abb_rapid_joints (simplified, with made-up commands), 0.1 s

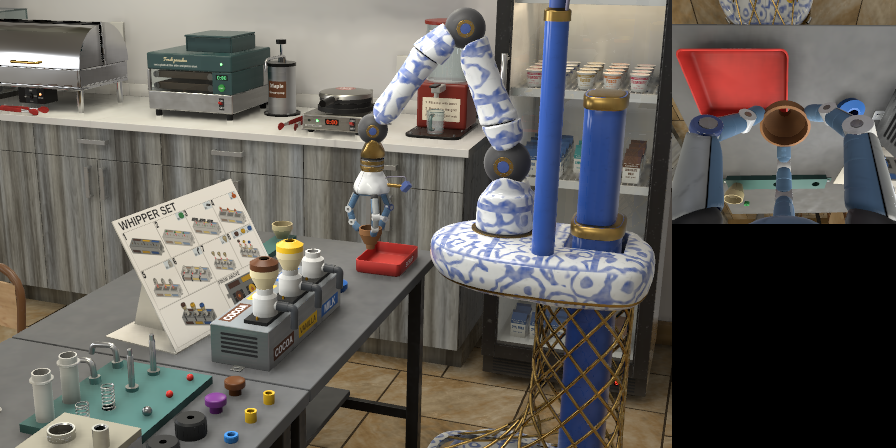R joints -1 14 14 132 -5 35 -41, 381 82 123, 1 1 -100, 50 86 1, 51, tips 0 -33 145, 30 17 146, -29 17 146. Torso joints 539. Base. Camera -369 2273 818, 34 -89 -28, -93 -36 0
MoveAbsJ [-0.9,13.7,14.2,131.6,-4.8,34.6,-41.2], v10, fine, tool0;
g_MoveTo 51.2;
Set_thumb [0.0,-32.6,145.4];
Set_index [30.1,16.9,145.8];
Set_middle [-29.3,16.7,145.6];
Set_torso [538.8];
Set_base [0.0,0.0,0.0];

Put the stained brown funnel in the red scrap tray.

MoveAbsJ [1.9,14.8,12.7,133.8,-5.7,31.4,-44.4], v200, fine, tool0;
g_MoveTo 35.7;
Set_thumb [0.0,-11.6,137.5];
Set_index [0.0,0.8,131.7];
Set_middle [0.6,3.3,132.5];
